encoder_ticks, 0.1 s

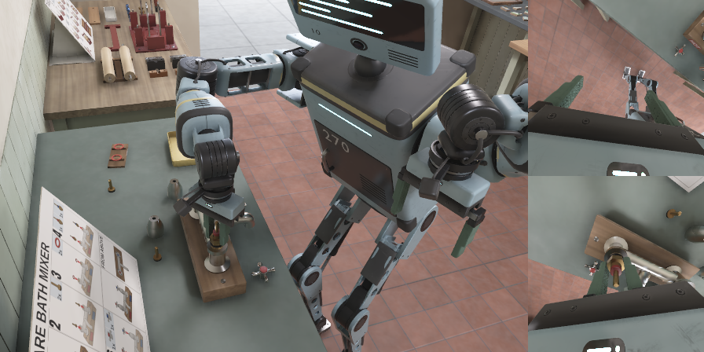R joints 122 10 -94 81 -83 88 -129, 519 0 133, -1 0 -100, 33 -94 0, 27. L joints 25 123 28 119 131 -95 39, 339 352 342, 0 0 -100, 0 -100 0, 110. Torso joints 420. Base. Camera 900 587 850, -51 -60 -62, -79 62 5
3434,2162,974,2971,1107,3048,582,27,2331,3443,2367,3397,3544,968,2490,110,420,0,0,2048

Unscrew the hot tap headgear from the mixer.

3425,2165,988,2975,1094,3055,311,0,2331,3443,2367,3397,3544,968,2490,110,420,0,0,2048
